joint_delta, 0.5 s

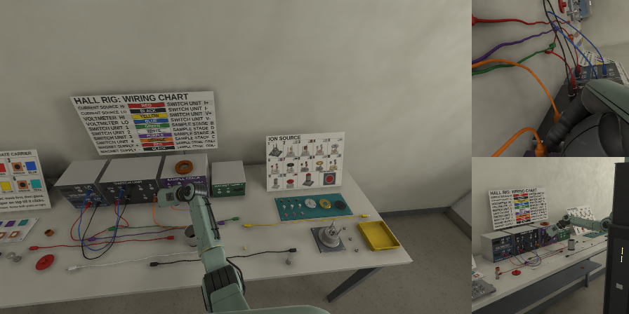R joints -107 30 67 41 -59 -106, -238 667 58, -14 64 -76, -98 -17 4, 0, tips 21 43 148, 22 70 151, 8 54 76, -13 52 67. Torso joints 704. Base. Head 86 42. Camera 36 83 841, 5 74 -67, 100 -7 0

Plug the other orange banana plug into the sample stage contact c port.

R506517461520517454499t503532487i506468486m500499500r500499501 B500500500
